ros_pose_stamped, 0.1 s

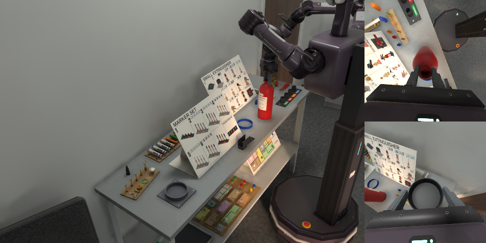R 592 -212 333, 45 46 -77, 71 -70 -1, 91. L 368 91 238, 0 0 -100, -96 28 0, 31. Base. Camera -721 1443 1084, 69 -47 -54, -60 -80 -7
right_pose: {position: {x: 0.5922, y: -0.2117, z: 0.3331}, orientation: {x: -0.868, y: -0.362, z: -0.313, w: 0.134}}
right_gripper: {position: 0.0912}
left_pose: {position: {x: 0.3682, y: 0.0910, z: 0.2383}, orientation: {x: -0.602, y: 0.799, z: 0.002, w: 0.001}}
left_gripper: {position: 0.0314}
base: {forward: 0.0000, left: 0.0000, turn_left: 0.000}

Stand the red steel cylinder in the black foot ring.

right_pose: {position: {x: 0.5933, y: -0.2118, z: 0.3389}, orientation: {x: -0.868, y: -0.362, z: -0.313, w: 0.134}}
right_gripper: {position: 0.0815}
left_pose: {position: {x: 0.3682, y: 0.0906, z: 0.2466}, orientation: {x: -0.602, y: 0.798, z: 0.001, w: 0.001}}
left_gripper: {position: 0.0000}
